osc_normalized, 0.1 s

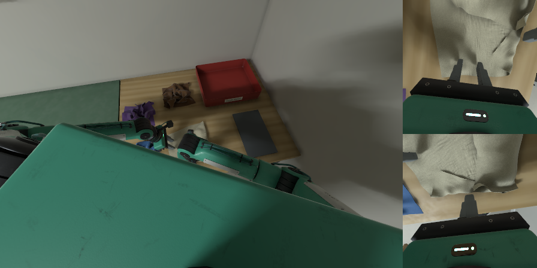R 327 138 31, 0 0 -100, 49 -87 0, 0. L 389 273 26, 20 -36 -91, -87 -50 0, 33. Base. Head 18 62. Camera 115 23 779, 44 14 -88, 31 -95 0

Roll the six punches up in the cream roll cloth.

[0.000, 0.000, 0.000, 0.000, 0.000, 0.000, 1.00, 0.015, 0.022, 0.015, 0.066, 0.037, 0.002, 0.31, 0.000, 0.000, 0.000, 0.000, 0.000]
